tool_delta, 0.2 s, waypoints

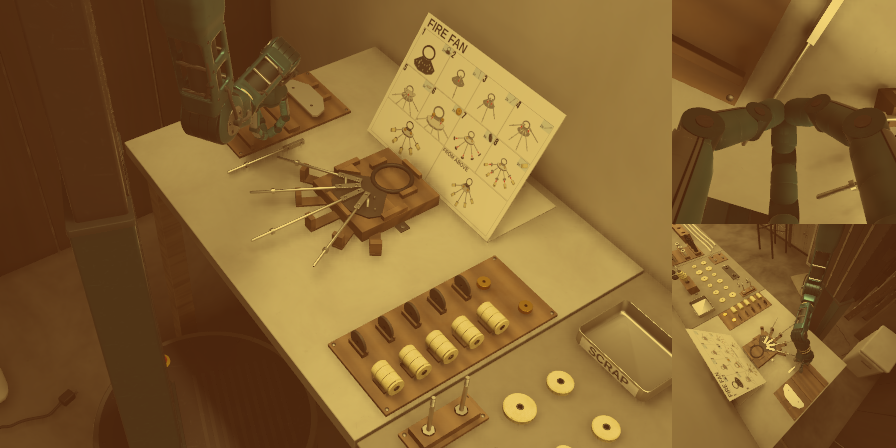R -135 1249 1504, 0 100 -1, 57 -1 -82, 0, tips 0 -8 151, 7 4 150, -7 4 151. Base. Camera 1324, 1 71 70, 100 -1 0

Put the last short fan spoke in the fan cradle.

R499499518502501501500t500503499i496498498m504498498 B500500500
